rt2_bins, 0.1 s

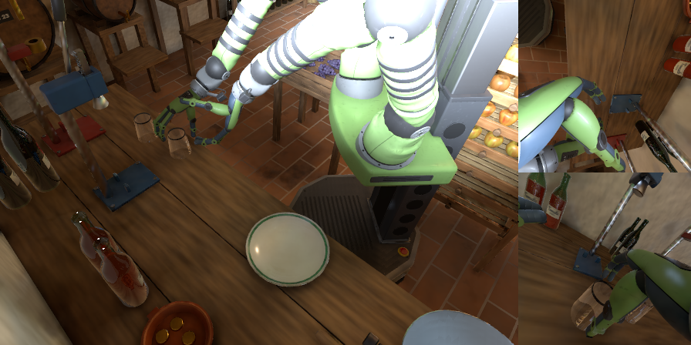R 707 72 76, 29 18 -94, 80 50 34, 92, tips 15 -15 145, 23 92 144, 6 92 144. L 626 184 220, 98 -5 -18, 17 -12 98, 113, tips 15 23 143, 23 -105 144, 6 -105 144. Camera 456 921 810, -1 -67 -74, -100 3 -1

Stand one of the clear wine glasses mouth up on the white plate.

0 128 128 126 128 128 128 65 128 125 128 128 127 128 128 127 128 128 128 128 128 128 128 10 128 128 128 128 128 128 128 128 128
